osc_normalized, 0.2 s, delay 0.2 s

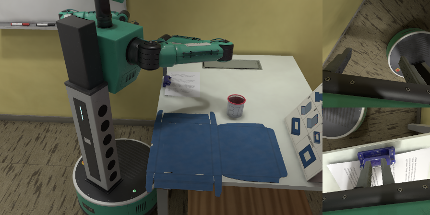R 414 -94 74, 1 1 -100, 86 51 1, 20. L 480 270 129, -1 0 -100, -50 -87 0, 100. Base. Camera -950 -1055 1030, 65 48 -59, 58 -82 -2

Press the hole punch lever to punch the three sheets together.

[0.003, 0.005, -0.056, 0.000, 0.000, 0.000, 0.64, 0.000, 0.000, 0.000, 0.000, 0.000, 0.000, -0.82, 0.000, 0.000, 0.000]
